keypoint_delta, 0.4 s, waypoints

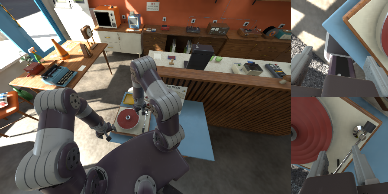R -43 736 378, 2 100 0, 85 -1 53, 44. L -277 752 206, 0 100 1, 87 0 49, 94. Base. Camera 915, 0 81 58, 100 0 0

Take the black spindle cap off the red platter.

R388512475498499497496500500 L500500500500500500500500500 B500500500
